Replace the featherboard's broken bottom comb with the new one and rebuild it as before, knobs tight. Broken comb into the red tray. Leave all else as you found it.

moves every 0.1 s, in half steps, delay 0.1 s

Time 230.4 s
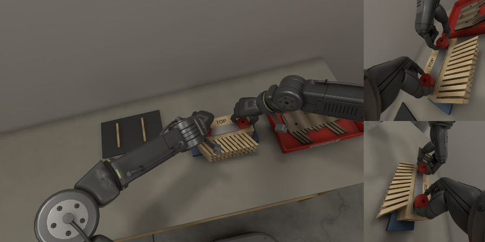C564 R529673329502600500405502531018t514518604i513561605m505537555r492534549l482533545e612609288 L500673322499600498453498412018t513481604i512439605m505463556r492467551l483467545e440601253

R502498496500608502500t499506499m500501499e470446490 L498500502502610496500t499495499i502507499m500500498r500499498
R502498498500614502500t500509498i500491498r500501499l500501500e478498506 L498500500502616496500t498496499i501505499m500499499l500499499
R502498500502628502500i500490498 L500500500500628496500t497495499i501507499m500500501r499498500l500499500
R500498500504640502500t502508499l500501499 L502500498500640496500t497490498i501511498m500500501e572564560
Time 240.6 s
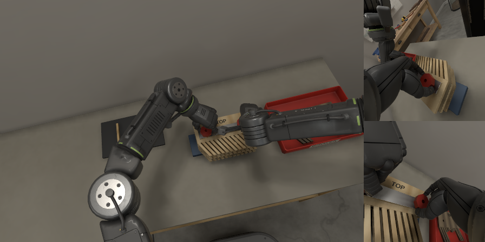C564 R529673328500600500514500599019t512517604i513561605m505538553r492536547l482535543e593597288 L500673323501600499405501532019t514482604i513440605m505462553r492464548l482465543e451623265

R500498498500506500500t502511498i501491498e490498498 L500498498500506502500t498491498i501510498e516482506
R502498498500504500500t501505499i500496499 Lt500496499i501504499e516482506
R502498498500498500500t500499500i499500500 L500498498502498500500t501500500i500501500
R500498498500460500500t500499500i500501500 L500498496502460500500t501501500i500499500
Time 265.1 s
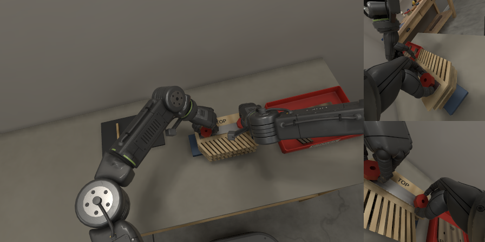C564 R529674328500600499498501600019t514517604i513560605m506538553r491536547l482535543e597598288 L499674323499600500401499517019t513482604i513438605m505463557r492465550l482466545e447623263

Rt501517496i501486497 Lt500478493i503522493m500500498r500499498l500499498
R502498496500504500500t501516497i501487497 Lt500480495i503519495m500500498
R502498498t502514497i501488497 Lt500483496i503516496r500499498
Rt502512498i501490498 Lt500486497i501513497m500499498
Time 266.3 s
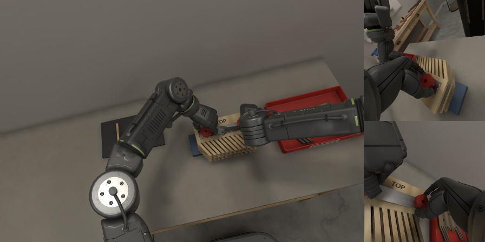C564 R529674328500600499513501599022t513516605i513562605m506538552r491536547l482535543e593597288 L500674323500600499405500531022t512485605i513439605m505462552r492464547l482465543e451621265

R500498494500360500500t500497500i500503500 L502498494502360500500t500503500i500496500e422432438
R502498494500356502500e590540494 L504496494502358498500i500496500
R504498496502362504500m500499502r500500501l500500501 L506496496502362496500
R504496500502374506500 L506498496502376494500t501501500i500499500m500501504r500501503l500501502e560344480
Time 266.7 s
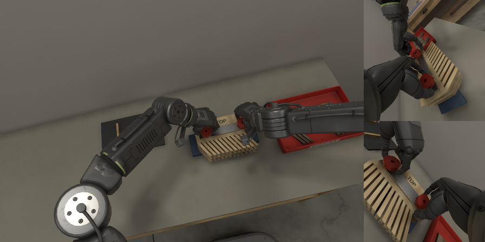C564 R529674328502600498449503586026t513513605i513565605m506538552r491536547l482535543e606599287 L500674323498600500406498465026t511487605i513435605m505462552r492464547l482465543e440612256

R504496502504396506500m500499503r500499502 L504496496502396494500m500500505l501502503e600346491
R502496502502414506500m500500502l500500501 L498496496502416496500m500500505r500502506l501502505e600380495
R500496500502426504500 L496494496500428498500m500500505e576426498
R500498498500430502500r500500501 L498496496500432500500m500501504r500501504l500500503e540470502
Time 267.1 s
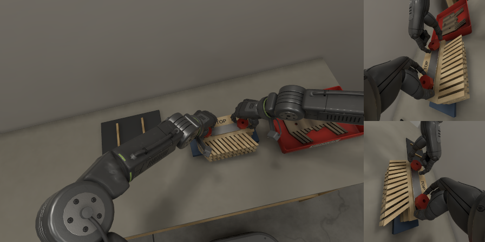C564 R529674328501600499409501541026t513512605i513566605m506537555r491535549l481535544e614608287 L501674322500600500443500418028t512488605i513434605m505462557r492465550l482467546e450588254

R500498498500416500500 L500500498500416500500i499500500m500501504e504512512
R500500498500392500500m500500502r500500502l501498502 L500500502502390500500r500500502l500500501e486548524
R500500498500368500500m500500504r500499504l500499502 L500498504504368500500l500500501e488576540
R498500498500356502500t500501500i500499500m500500506r500499506l501498505e384548529 L496494504506356500500t500499500i500501500e508580548
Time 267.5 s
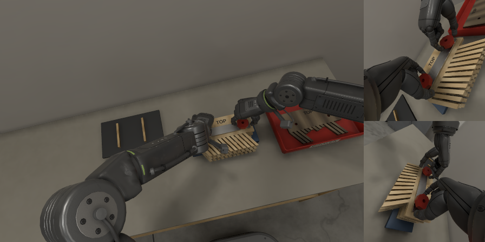C564 R530674328502600500400502499026t513512605i513566605m506537556r491535550l482535545e612618289 L500674322499600498482498402027t512488605i513434605m505464562r492466554l482467549e454587254

R498498498498380504500t500505500i500495500r500499504e388516521 L496494500504380500500t501497500i501503500
R498498496498418504500t501515497i502485497m500500501r500500501l501500502e412494512 L496496496502418500500t501488498i501512498m500500499r500500499l501500499
R500496496500460502500t502525493i503475493m500500497r500500497l500500498 Lt500497500i500503500m500500501r500500501l501500500
R502496496502488500500t503531489i504469488l501500498 L502498496500488500500t500495499i500505499m499500500r500500501
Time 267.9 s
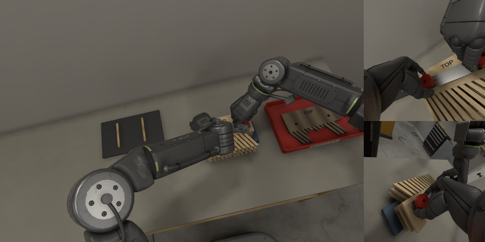C564 R529674328500600499422500438020t513517604i513563605m506537562r491534555l482533549e597623293 L500674323500600500546500411021t513485604i513438605m505464562r492466555l482467549e456596261

R502496498502530498500t502529490l501500498 L500498496500530500500t502482495i502518495m500500498r500500499l500500499
R502496498502576498500m500500497r500500498l501501498e564474490 L500498496500576500500t503468489i504531488r500500497l500500498
R502496498502614498500t503527491i502472490r500500498l500500498 L498498496500612500500t504468488i505532487m500500497
R502496498502636500500t504523493i501476492m500500497r500500498l500500498e592436472 L500498496500632500500t503470489i504530488m500500497r500500498l501500498
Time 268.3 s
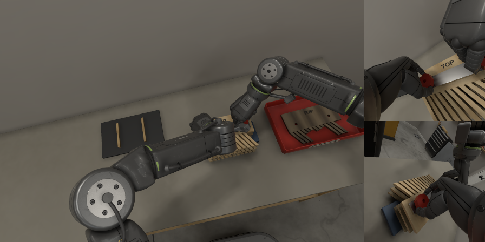C564 R529674329501600500418501443017t512519604i515561605m506537558r491534552l483533547e598620293 L500674323500600500540500408018t513482604i513440605m505464560r492466554l482467548e454597260

R502496498500640504500t504518495i500480495m500500498r500500498l500500498 L500498498500636500500t502473491i502527490r500500498l501500498e418538462
R500496498500636504500t503514497i500485497m500500498r500501498 L500498498502634498500t501478494i503523493m500500497r500500498
R500496496502622506500t502513497m500500498r500501498 L500498498504622496500t500483496i503519495r500500498l500500498
R502496496502602504500i500486497m500501498r500501498l500501499e450370466 L500498500504602496500t500486497i503517496m500500497r500500498l500500498
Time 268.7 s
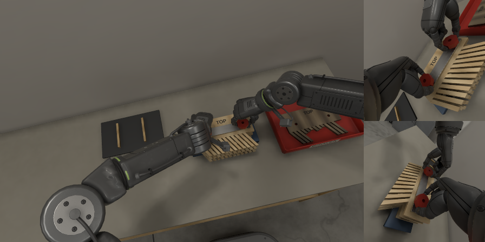C564 R529674329502600500401502511017t514519604i514561605m506537555r492534549l482533544e610608288 L500674322499600498471498404017t513481604i512439605m505464557r492466552l483467546e441601254

R502496496502584504500t501513497i500488497e428382466 L500498500504586496500t499489497i502514497r500500498
R504496498500572502500t502513497r500501499e420404468 L500498500502574498500t499490498i503512498m500500498r500500498
R504496498500570502500t502514497i501487497l500501499e434434476 L502498500502570498500t498487497i503514497m500499498r500499498l500499499
R504496498500568502500t503515496i502486496r500501499e464474492 L502498498500570498500t498483496i503518495
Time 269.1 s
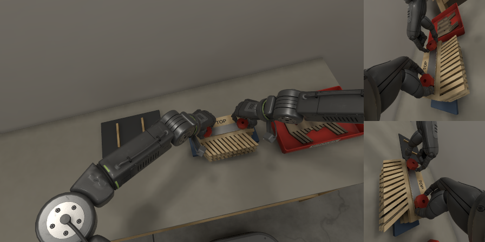C564 R529674328501600500419501558019t513518604i513561605m506538553r492535548l482534543e602589283 L500674322500600500428500431018t515482604i512439605m505464554r492467549l483467544e436610253

R502496498500570502500t503517496i502484496e494508506 L502498498500570500500t498480495i503521494
R502496498502570502500t504518495i502482495e510532518 L502498498500570500500t498479494i503522493r499499499l500499499
R502496500502570502500t505521494i502478494e510542522 L504498498502568500500t496480494
R502496500502568502500t505522493i501477493e506548524 L502498498502568498500t496481494i503520494
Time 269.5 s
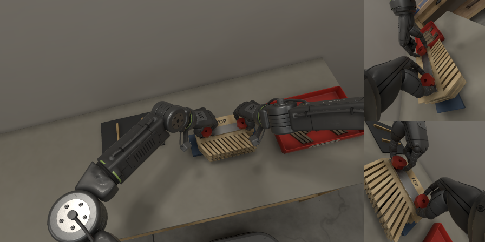C564 R529674328501600499445501583018t512519604i514561605m506538553r492536547l482535542e598587282 L499674323500600499408500461018t515482604i512440605m505463553r492465548l482466543e437618255

R502496500500568500500e498548524 L502498498502568500500
R502496498500568500500t506522494i501479494 L502498498500570500500t495482495i503519495r500499499
R504496498500568500500t506520495i502481495 L504498498500570500500
R504496498500568500500t507518495i502484495e468508508 L504498498500570500500e564508538
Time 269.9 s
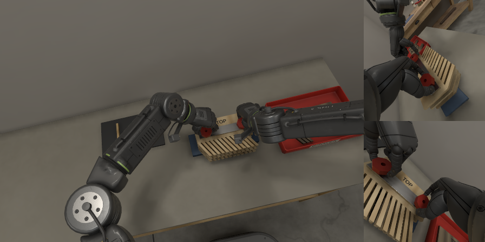C564 R529674328500600499478501598018t511518604i513560605m506538553r492536547l482535542e598594286 L499674323501600500400501496018t516482604i512439605m505463553r491465547l482465543e442623259

R504496498500560500500t507515496i500487496 L504498498500560500500t493483496i504519495
Rt507513497i499489497 Lt492484496i504518495
R502496498502522500500t508514497i499488497 L502498496500522502500t491485496i503517495
Rt509519495i500485496 L502498496i503517496
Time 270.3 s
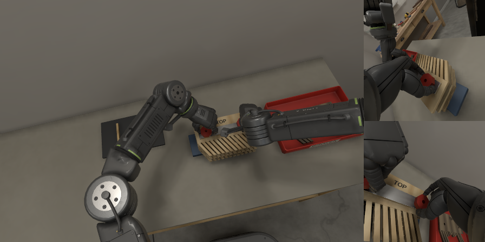C564 R529674328500600499510501600019t510517604i514560605m506538553r492536547l482535542e593595287 L500674323501600499404501528018t517482604i512439605m505463553r491464547l482465543e450624264

Rt509520495 Lt490484496
Rt510521495i501483496
Rt510522494i501482495
Lt490485496
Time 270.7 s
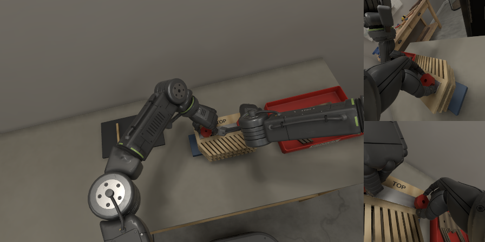C564 R529674328500600500513500599019t510517604i514560605m506538553r492536547l482535542e592595287 L500674323500600499405501531019t517482605i512439605m505463553r491464547l482465543e451624265

Rt510519495i501484495 Lt490486496i503516496
Rt506511498i500491498 Lt494492498i502509498
Rt501501500i500499500 Lt499499500i500501500
Rt500499500i500501500 Lt500501500i500499500
Rt500499500i500502500 Lt500501500i500498500
Rt501498500i500502500 L502498498t499502500i500498500
Ri500502500 Lt499502500i500497500
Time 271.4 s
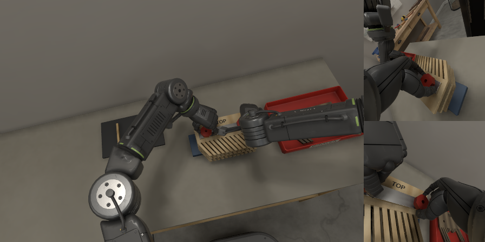C564 R529674328500600500514500599022t510515604i514563605m506538553r492536547l482535542e592595287 L500674323500600499405500532022t518484605i512437605m505463553r491464547l482465543e451624265

R502498498t501498500i500502500 Lt499502500
Rm500500501r500499501l500500501
R502494498t501497500i499502500m500499505r500498503l501498502e500502500 L500494498t499503500i501498500m500500502r500500501l500500501e504490502
R500488498t501498500i499502500m500498506r500499505l500499503e498494498 L500486496t497502500m500500505r500501503l500501503e504484502
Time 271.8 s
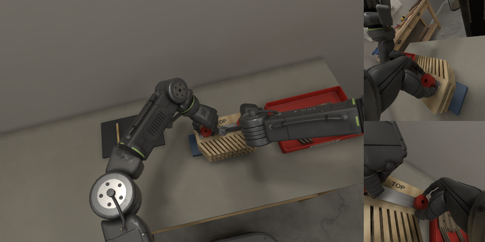C564 R529674328500600500514500599025t511513604i514565605m506538553r492535547l482535543e592595287 L500674323500600499405501532025t517486605i512435605m505463553r491464547l482465543e451624265

R502476496t501497500i499503500m500499506r500499504l500498505 L500476496t497503500i501497500m500502506r500502506l500502505e504478500
R504462494500498500500t501498500m500500505 L498462494500498500500t497502500i500498500m500501506r500500504l500501503e498476496
R512450490500492500500i500502500r500500502l500500503 L494450488502492500500m500500505r500500502e484468490
R520442486500484500500r500500502l501500501 L488442478500484500500r500500502l500500501
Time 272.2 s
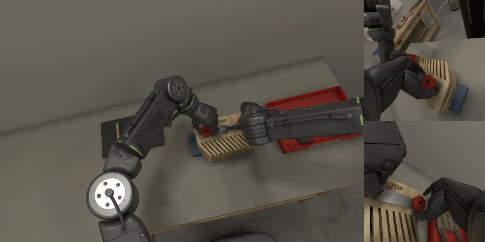C564 R529670328500600500513500599029t512511604i513567605m506536561r492534552l482533548e592593286 L500670322500600499405500532029t514489605i513432605m505464560r492465552l482467547e451621265

R532442478500474500500i500501500l501500501 L478442466500474500500
R544448470500466500500r500500502l500500501 L468448456500466500500
R554456464500458500500t500498500i499502500l500500501 L462456446500458500500t499502500i500497500r500500502l501500501
R562462462500452500500r500500502l500500501 L458462440500452500500l501500501
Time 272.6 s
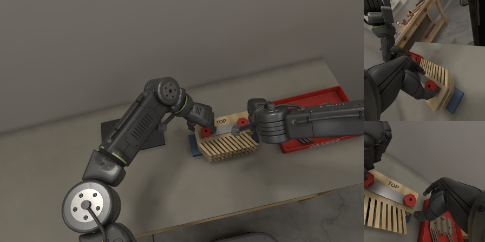C564 R534662325500600500500500600030t512510604i513568605m506537562r492534554l482533549e601589283 L496662318500600500402500518030t513490605i513432605m505463562r492466554l481467548e443615260

R564464460500450500500i500502500e608496457 L456464438500450500500i500498500l501500501e418468418
R566464458500448500500e610504453 L456464436500448498500t500501500l500500501e426470412
R566466458498448500500e612524453 L456464436500448498500l500500501e432470412
R566466458498448498500e612538451 L454466436498450498500
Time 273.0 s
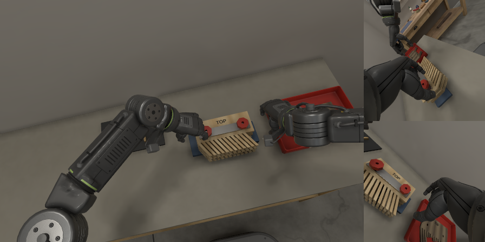C564 R544656319499600500473499596032t512509604i513571605m506537562r492534556l482533550e618588277 L489656308500600500400500491033t513491605i513429605m505463562r492466555l482467549e430610247

R564468460500450500500 L456468440498452500500
R558470464500456500500 L460470446498456500500
R548474470500462500500 L468474454500462500500
R536480476500472498500 L476480464500472500500
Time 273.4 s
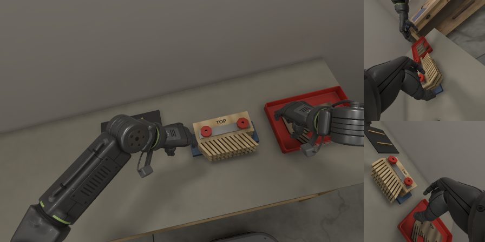C564 R554651313499600500449500586032t512509604i513571605m506537562r492534556l482533550e635593269 L482651299500600500406500466033t513492605i513429605m505463562r492466555l482467549e420607233

R524486484500480498500 L484486476500482500500
L490492486
hold
hold
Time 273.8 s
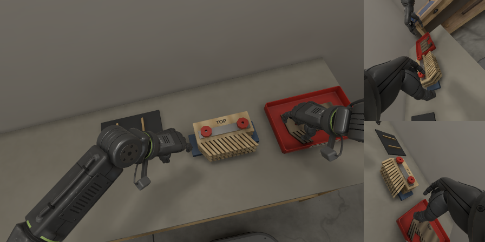C564 R558649311500600500440500580032t512509604i513571605m506537562r492534556l482533550e642596264 L480649296500600500410500456033t513492605i513429605m505463562r492466555l482467549e417606226

hold
hold
hold
hold
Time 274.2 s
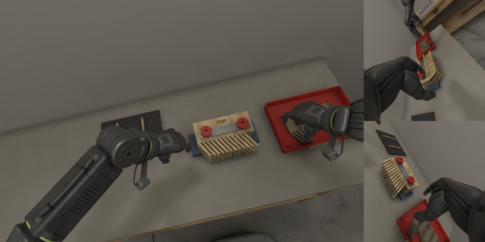C564 R558649311500600500440500580032t512509604i513571605m506537562r492534556l482533550e642597264 L479649296500600500410500456033t513492605i513429605m505463562r492466555l482467549e417606225

R502500498
hold
hold
hold
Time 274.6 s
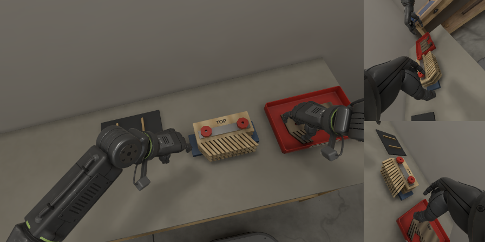C564 R558649311500600500440500580032t512509604i513571605m506537562r492534556l482533550e642597264 L479649296500600500410500456033t513492605i513429605m505463562r492466555l482467549e417606225

done
